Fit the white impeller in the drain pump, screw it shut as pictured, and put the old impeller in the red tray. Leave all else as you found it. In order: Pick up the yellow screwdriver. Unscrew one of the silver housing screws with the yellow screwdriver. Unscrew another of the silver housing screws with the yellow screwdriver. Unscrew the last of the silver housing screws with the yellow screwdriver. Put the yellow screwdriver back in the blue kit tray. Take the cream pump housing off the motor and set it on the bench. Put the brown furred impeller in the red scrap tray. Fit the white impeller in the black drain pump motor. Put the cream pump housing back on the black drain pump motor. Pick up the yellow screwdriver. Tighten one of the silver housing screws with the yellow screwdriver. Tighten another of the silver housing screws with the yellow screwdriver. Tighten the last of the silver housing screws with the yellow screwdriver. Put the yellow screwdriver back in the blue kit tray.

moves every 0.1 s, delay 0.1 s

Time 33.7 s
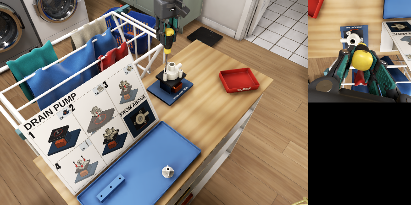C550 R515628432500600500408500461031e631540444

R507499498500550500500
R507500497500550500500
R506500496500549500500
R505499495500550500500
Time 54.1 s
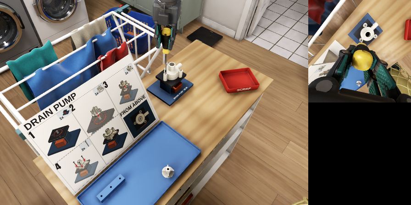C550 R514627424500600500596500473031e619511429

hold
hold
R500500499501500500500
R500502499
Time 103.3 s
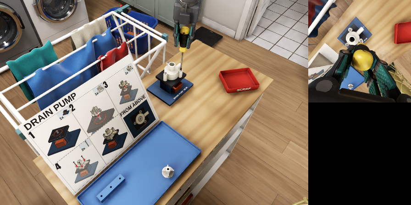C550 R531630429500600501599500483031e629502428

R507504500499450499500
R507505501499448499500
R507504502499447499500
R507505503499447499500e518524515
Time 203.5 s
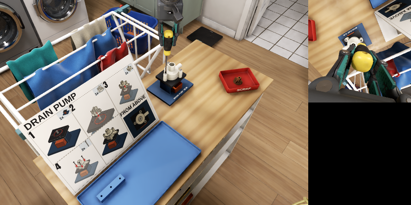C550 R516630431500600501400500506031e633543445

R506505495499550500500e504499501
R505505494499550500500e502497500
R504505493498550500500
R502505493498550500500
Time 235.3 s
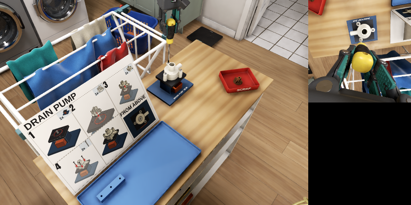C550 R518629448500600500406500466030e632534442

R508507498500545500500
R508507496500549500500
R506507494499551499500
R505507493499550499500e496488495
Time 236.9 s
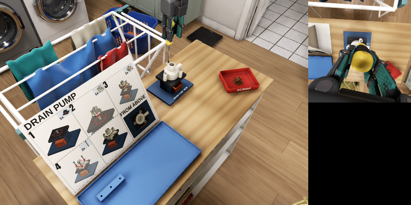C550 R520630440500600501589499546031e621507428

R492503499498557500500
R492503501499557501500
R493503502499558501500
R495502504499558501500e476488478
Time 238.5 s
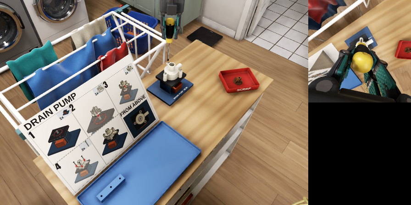C550 R519628439500600500600500508030e619504426

R506500502500447500500
R506500503500448500500
R506500505500448500500
R504500506500448500500e516522515
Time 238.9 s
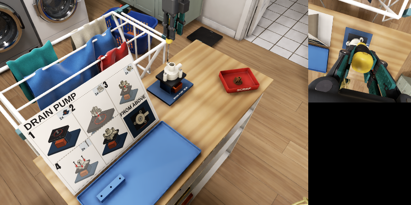C550 R522628441500600500562500578030e627512433

R502500506500449500500e513523514
R501500506500451500500
R500500506500451500500
R499500507500450500500
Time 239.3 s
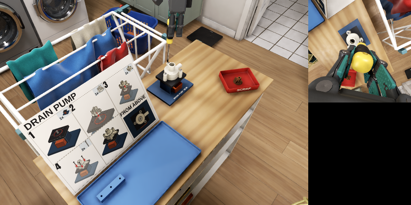C550 R523628444500600500489500599030e633521438

R497500506500450500500
R495500505501451500500
R495500505501451500500
R494499504500451500500
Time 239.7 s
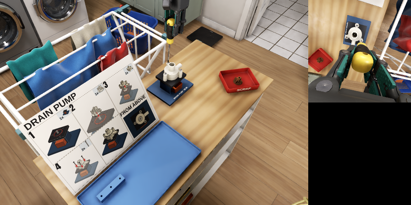C550 R522628447500600500423500564030e634527441

R494499502500451500500
R493500500500450500500
R492500499500450500500
R493499499501460500500
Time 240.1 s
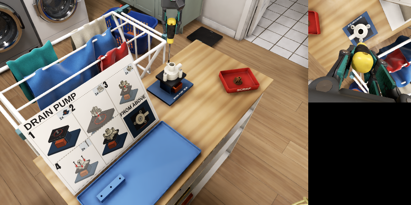C550 R519629448500600500400500493030e633532442

R497500499501480500500
R499499499500495500500
R500499499
hold
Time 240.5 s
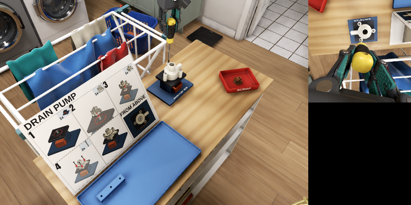C550 R517628448500600500409500458030e632534442

hold
R499501500
R499503501
R500506500
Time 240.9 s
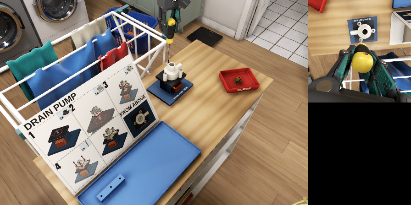C550 R517629448500600500409500458030e632534442

R501507500500503500500
R502507500500509500500
R503507500500519500500
R506507500500532500500
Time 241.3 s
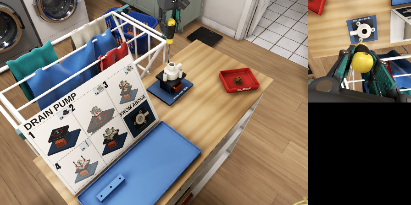C550 R518629448500600500406500467030e632535443

R507507498500542500500
R508507496500547500500
R507507495499549499500
R506507494498550499500
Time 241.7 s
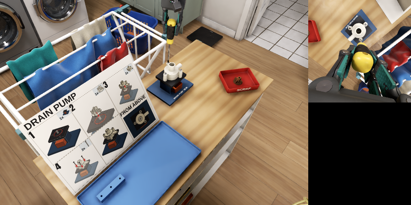C550 R521629448499600501405499530031e634531442

R505507493498550499500
R504507493499550499500
R503507492499550499500e493486493
R502507491498550500500e489480490
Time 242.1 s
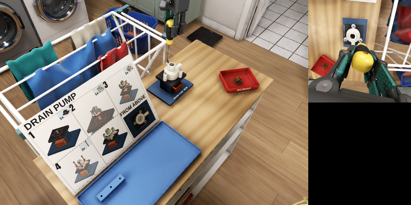C550 R522629445499600501452498587031e634526440

R501507492498550500500e488482490
R500507492498550499500e488487491
R498506492497551499500e487488491
R497506492497552500500
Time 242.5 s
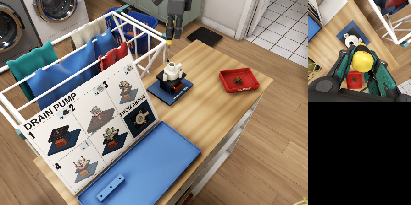C550 R523630442499600502525498597031e630517436

R496506492497553500500
R494503494498552500500
R493503495499553500500
R492503496499554500500e479485483
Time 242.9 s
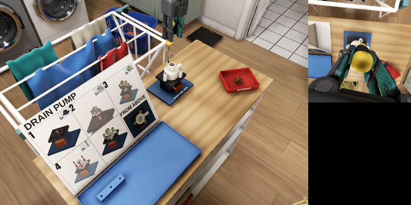C550 R521630440500600501587500549031e623510430

R492503497498555501500e479485482
R492503499498557501500
R493503501499557501500
R494503503499557501500
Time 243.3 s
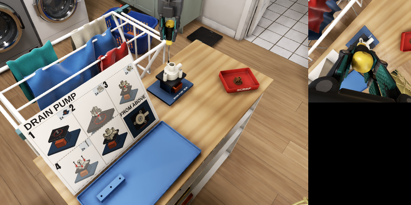C550 R517630440500600501594500467031e614503422

R495502505499558500500
R496500506499557500500e476488477
R498496504500540499500
R500493500500516499500
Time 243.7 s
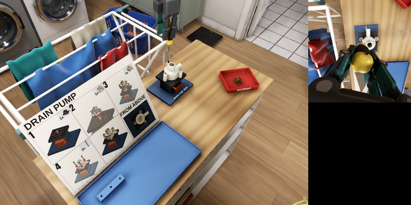C550 R515630443499600500539500408031e605497413

R502493496500486499500
R503496495500460500500
R504500495500447500500
R505501495500443500500
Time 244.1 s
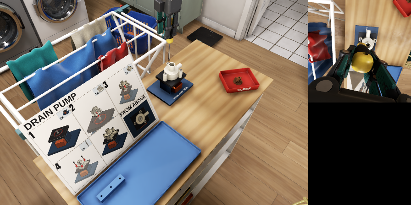C550 R516628441500600500567500426030e607497414

R506500495500443500500
R507499496500444500500e522515520
R508499497500447500500e519514517
R507500499500453500500e514510512
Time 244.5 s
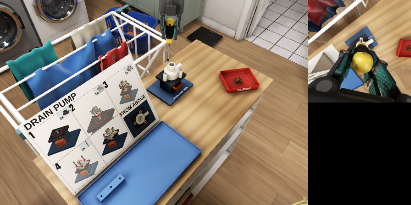C550 R519628439500600500600500503030e617503424

R506501501500455499500e512510511
R506500502500452499500e514514513
R506500504500449500500e517517515
R506500505500449500500e516518515
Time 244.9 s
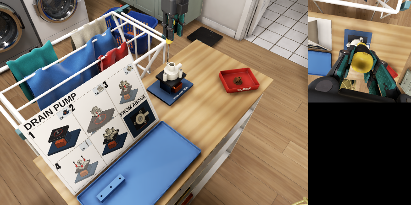C550 R521628440500600500572500569030e624508430

R505500506500449500500e514517513
R502500506500449500500
R501500506500450499500
R500499506500450500500
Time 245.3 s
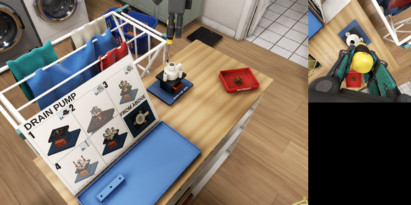C550 R523629443500600500502500600030e630516436

R499500507500451500500
R498500507500451500500
R496500506500450500500
R494500504500450500500
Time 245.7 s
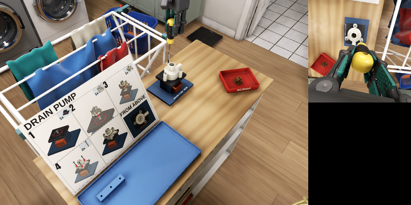C550 R523629446500600500432500574030e633523439

R493500503500450500500
R493499502500451500500
R493500501501450500500
R493499500501450500500
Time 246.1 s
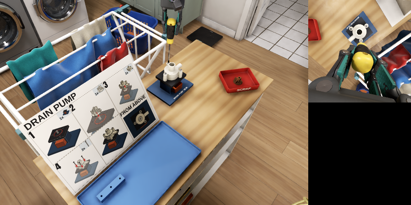C550 R520629448500600500400500506030e633529441

R493499499500457500500
R496499499500476500500
R499500499500493500500
R500500499500499500500
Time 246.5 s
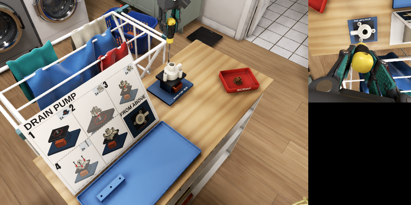C550 R517629448500600500410500457030e632533442

hold
hold
R499500500
R499502501
R500506500
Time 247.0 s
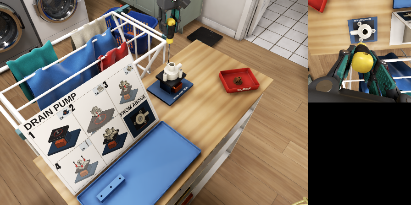C550 R517629448500600500410500457030e632533442

R500507500500502500500
R501505500500507500500
R503504500500516500500
R506504499500530500500
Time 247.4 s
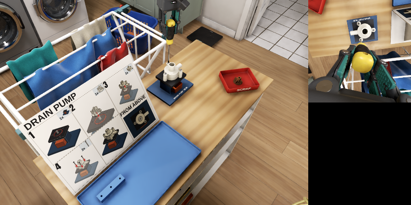C550 R517630448500600500406500465030e631534442

R507504498500540500500
R507504497499546500500
R507504496499549500500
R506504494499550500500e499487496
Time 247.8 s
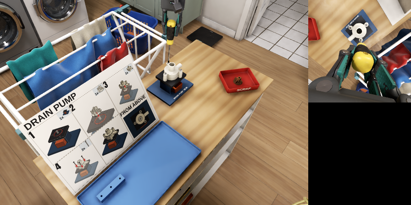C550 R520630448499600501403499526030e633530441

R505504493499550500500e497486495
R504504493498550500500e493482492
R503504492498550500500e491481490
R502504492498551499500e491484491
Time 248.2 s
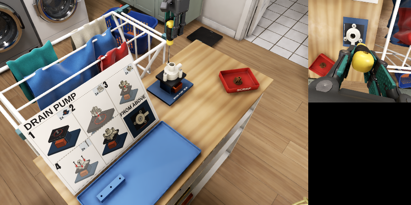C550 R522630445499600501448499585031e632523439

R501504492498551499500
R500504491498552500500
R498504491498552500500
R497503491498552499500
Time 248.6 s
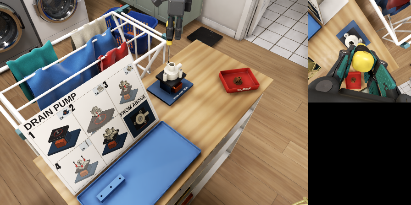C550 R523631443499600502523499597030e628515434

R495503492497553499500e482485486
R494503493498554500500e480484484
R493503494498556501500e479485483
R493503496498557501500e479486482
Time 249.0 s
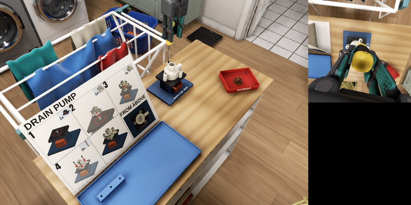C550 R521631440500600502587499550030e621506428

R492503498498558501500e477487481
R491503500498558501500e476488480
R492503501499557500500
R493503503499557500500
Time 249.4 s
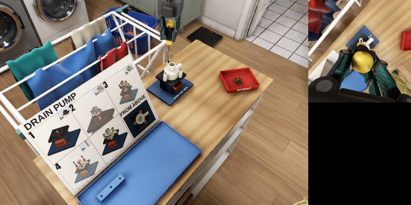C550 R517631440500600500594500465031e611499418

R495502504499558501500
R497499505500556500500
R499496504500538499500
R499493501500514499500
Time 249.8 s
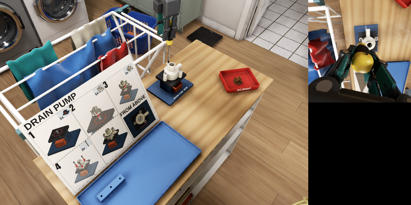C550 R515630443499600500538501408030e601495409

R501493496500484499500
R503496494500458500500
R505500494500446500500
R506501495500443500500
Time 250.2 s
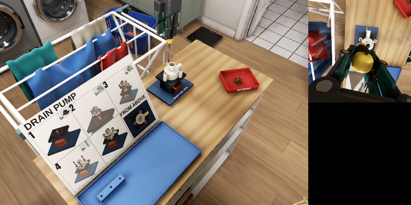C550 R516628441500600500568500427030e604495411

R506500496499443500500
R507499496499444500500
R508500498500444500500
R508500501500445500500
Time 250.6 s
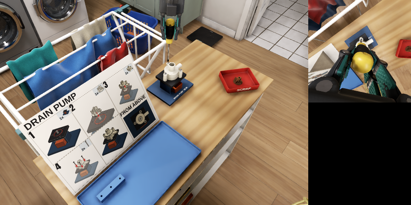C550 R519629439500600500600500506030e616502422

R507500502500446500500e519516517
R506500503500446500500
R505499504500447500500
R505500505500448500500
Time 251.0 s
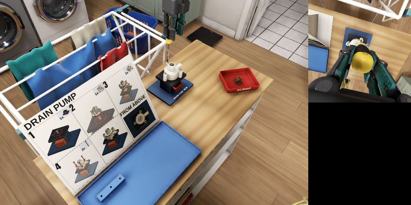C550 R522629441500600500562500578030e625509430

R504500506500448500500e516523516
R502501507500449499500e513523514
R501501507500451500500
R499500506500451500500
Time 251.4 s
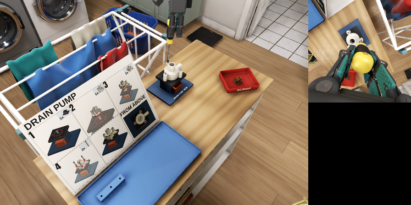C550 R523629444500600499488501599030e631519437

R497499506500450500500
R496499506500450500500
R495500505500450500500
R494500504501451500500
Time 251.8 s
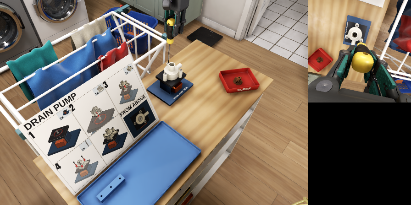C550 R522629447500600499423501563030e634526440

R493500502500451500500
R493499501500450500500
R493500500500451500500
R493500499500453500500
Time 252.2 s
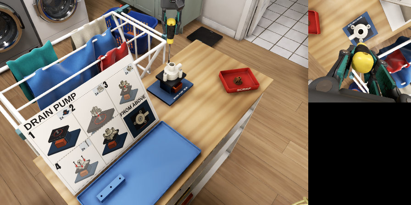C550 R519629448500600500400500493030e633531442

R495499499500469500500
hold
hold
hold
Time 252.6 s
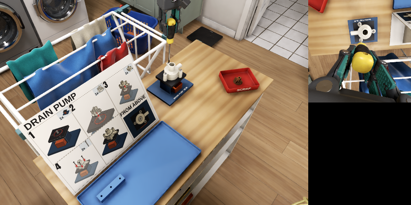C550 R517629448500600500410500457030e632534442

hold
R499501500500499500500
R498502500
R499505500
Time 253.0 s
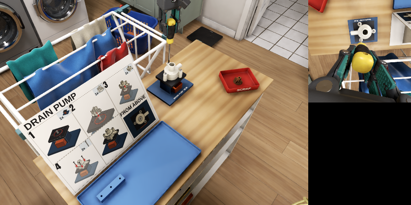C550 R517629448500600500410500457030e632534442

R500507499501501500500
R501507499501507500500
R503507501500515500500
R505507501499527500500
